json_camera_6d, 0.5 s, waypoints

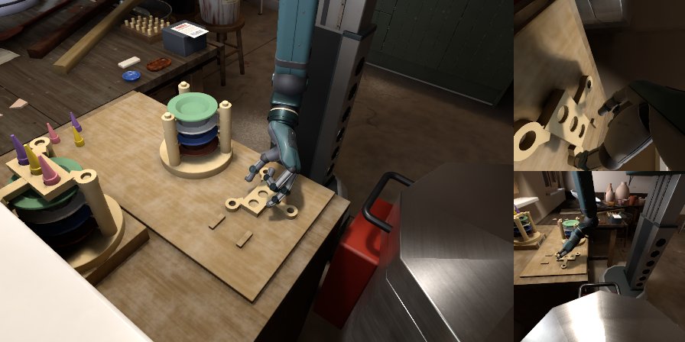R 9 37 708, -63 75 22, 52 61 -59, 44, tips 15 6 124, 15 87 125, 7 44 74. Camera 1294, 5 -72 -70
{"arm": {"position": [0.009, 0.037, 0.708], "rotation": [0.573, 0.256, 0.778, 0.525, 0.615, -0.589], "gripper": 0.044, "thumb": [0.015, 0.006, 0.124], "index": [0.015, 0.087, 0.125], "middle": [0.007, 0.044, 0.074]}}

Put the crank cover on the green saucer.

{"arm": {"position": [0.007, 0.058, 0.727], "rotation": [0.574, 0.255, 0.778, 0.525, 0.615, -0.588], "gripper": 0.044, "thumb": [0.015, 0.006, 0.124], "index": [0.015, 0.087, 0.125], "middle": [0.007, 0.044, 0.073]}}
